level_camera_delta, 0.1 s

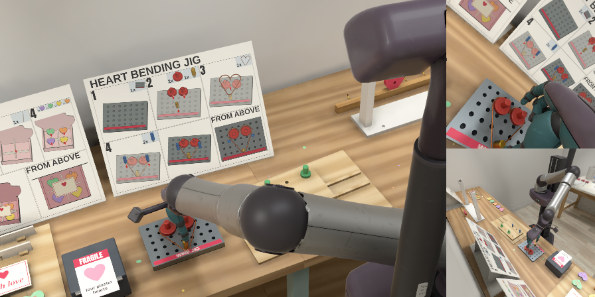R -191 1126 953, 4 100 3, -35 -1 94, 50, tips 15 2 124, 15 91 126, 6 43 74, -10 40 66, -22 39 59. Camera 1197, -6 69 72, 100 8 0

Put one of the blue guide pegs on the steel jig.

R509480502496499505486t500512500i500489500m500500500r500500500l500500500
